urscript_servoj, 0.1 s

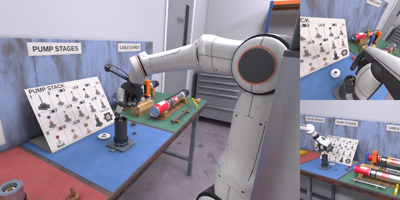R joints 2 -11 113 -22 42 37, 619 -6 967, 22 27 -94, 80 -59 2, 20, tips 24 37 154, 24 96 156, 9 61 105, -14 58 91, -31 56 83. Torso joints 307. Camera -103 382 1281, 75 -60 -30, -62 -79 3
servoj([0.0361, -0.1841, 1.9736, -0.3854, 0.7267, 0.6482])
rq_move(217)
set_thumb([0.024, 0.037, 0.154])
set_index([0.024, 0.096, 0.156])
set_middle([0.009, 0.061, 0.105])
set_ring([-0.014, 0.058, 0.091])
set_little([-0.031, 0.056, 0.083])
set_torso([0.307])

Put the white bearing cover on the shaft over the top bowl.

servoj([-0.0228, -0.0913, 1.8785, -0.5089, 0.7842, 0.7265])
set_ring([-0.014, 0.058, 0.093])
set_little([-0.030, 0.056, 0.084])
